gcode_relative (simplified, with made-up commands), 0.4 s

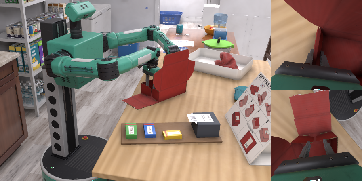R 542 37 80, -1 0 -100, -92 39 1, 46. L 646 226 42, 25 -15 -96, -44 -90 3, 23. Base. Camera 1169 -1548 838, -38 82 -42, 91 42 1

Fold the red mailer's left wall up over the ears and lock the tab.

T1 G91 G1 X0.4 Y0.1 Z-0.2 A0.0 B0.0 C0.0 S46.0
T2 G91 G1 X0.5 Y0.2 Z-0.3 A0.1 B-0.1 C0.2 S32.6
